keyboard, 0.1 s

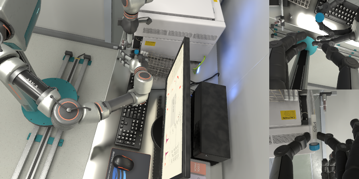R 95 827 680, -9 37 92, -100 0 -10, 8, tips 0 -15 145, 23 78 145, 0 11 146, -23 77 145. L 46 738 694, 0 100 0, 9 0 -100, 30, tips 0 25 145, 23 -23 147, 0 -23 147, -23 -100 131. Base. Camera 1811, 9 86 50, 99 -11 0

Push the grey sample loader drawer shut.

R> x8 L> x1
